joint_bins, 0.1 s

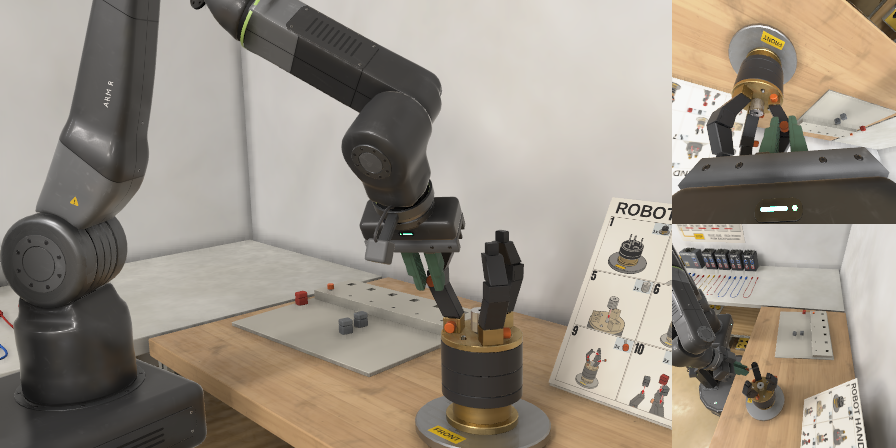R joints 61 29 92 41 58 -103, 348 -363 213, 55 15 -82, -34 94 -5, 13. Torso joints 529. Base. Camera -394 -896 466, 72 67 -19, 67 -74 -4

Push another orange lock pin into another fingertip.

125 128 128 126 126 132 0 128 128 128 128
